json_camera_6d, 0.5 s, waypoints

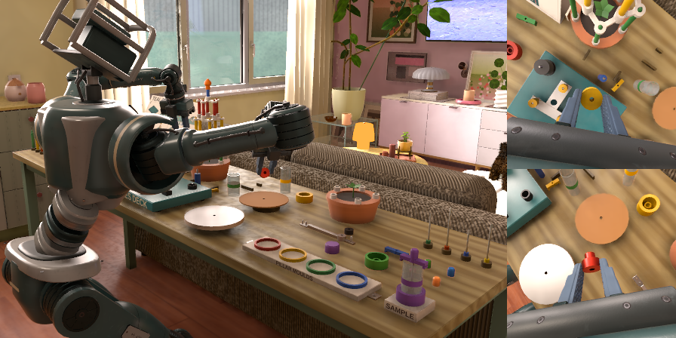R 34 1 1507, -14 71 69, 96 -7 27, 27. L -250 -128 1801, 11 88 47, 90 12 -43, 31. Base. Camera 562, 0 -96 -26
{"right": {"position": [0.034, 0.001, 1.507], "rotation": [-0.239, -0.698, 0.675, 0.960, -0.067, 0.271], "gripper": 0.027}, "left": {"position": [-0.250, -0.128, 1.801], "rotation": [0.431, -0.468, 0.771, 0.896, 0.118, -0.429], "gripper": 0.031}, "base": [0.000, 0.000, 0.000]}

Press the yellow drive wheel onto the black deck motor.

{"right": {"position": [0.034, 0.001, 1.507], "rotation": [-0.238, -0.699, 0.675, 0.960, -0.066, 0.271], "gripper": 0.019}, "left": {"position": [-0.249, -0.128, 1.801], "rotation": [0.431, -0.468, 0.771, 0.896, 0.119, -0.429], "gripper": 0.022}, "base": [-0.011, 0.064, 0.000]}
